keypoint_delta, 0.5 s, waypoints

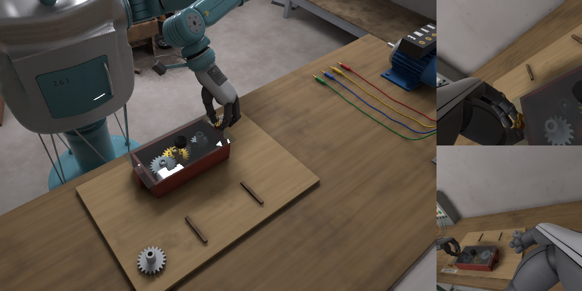R -417 361 489, 61 56 56, 55 21 -81, 96, tips 15 -12 123, 21 106 124, 4 106 125. L 16 571 594, 0 100 -1, -83 1 56, 11, tips 15 -34 125, 24 -60 126, 6 -60 126. Camera 655, 2 74 67, 100 -3 0

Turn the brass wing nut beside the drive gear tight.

R500500500 L500500498514500498490501503t500494499i499506499m500508499
